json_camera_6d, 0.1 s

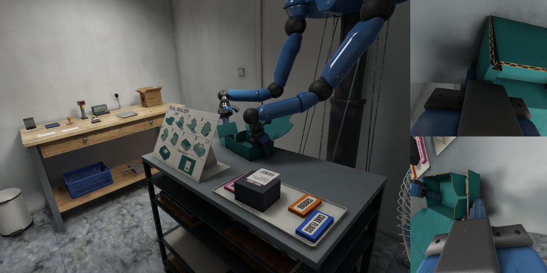R 129 -55 1395, 5 93 -36, -52 33 79, 0. L 299 82 1149, 41 78 48, -46 -28 84, 13. Base. Camera 500, -9 -94 -33
{"right": {"position": [0.129, -0.055, 1.395], "rotation": [-0.854, -0.148, -0.498, -0.518, 0.328, 0.790], "gripper": 0.000}, "left": {"position": [0.299, 0.082, 1.149], "rotation": [-0.787, 0.565, -0.247, -0.463, -0.278, 0.841], "gripper": 0.013}, "base": [0.000, 0.000, 0.000]}

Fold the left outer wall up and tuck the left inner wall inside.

{"right": {"position": [0.141, -0.066, 1.360], "rotation": [-0.853, -0.137, -0.503, -0.522, 0.221, 0.824], "gripper": 0.000}, "left": {"position": [0.301, 0.086, 1.154], "rotation": [-0.770, 0.588, -0.248, -0.461, -0.244, 0.853], "gripper": 0.004}, "base": [0.000, 0.000, -0.001]}
